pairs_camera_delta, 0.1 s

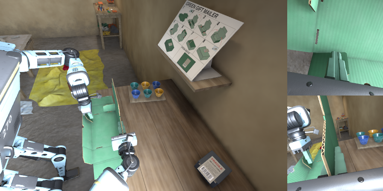R -117 147 714, -28 -68 68, 96 -16 24, 2. L -331 133 886, 5 77 64, 28 60 -75, 0. Base. Camera 1553, 6 -72 -69

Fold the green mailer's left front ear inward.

R: position x=-1 y=+5 z=+5 rotation rx=-0.2 ry=-0.4 rz=+0.6 grip=-2 | L: position x=+26 y=-21 z=-2 rotation rx=-1.2 ry=+0.0 rz=-3.0 grip=+1 | base forward=+0 left=+0 turn_left=+0.0
